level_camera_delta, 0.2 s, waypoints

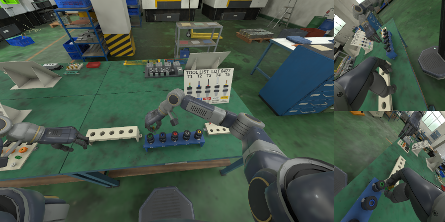R -68 537 320, 0 100 0, -98 0 -18, 7, tips 15 36 124, 24 57 126, 7 59 125, -10 43 55, -22 42 51. L -399 488 195, 0 100 0, -94 0 -34, 40, tips 15 -19 124, 24 -74 125, 7 -74 125, -10 -40 66, -21 -39 60. Base. Camera 743, 0 77 64, 100 0 0

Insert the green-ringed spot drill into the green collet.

R469507489500491501493t502512496i498493498m500494498r500500500l500500500 L501500500501500501501t500500500i500500500m500500500r500500499l500500500 B500500500
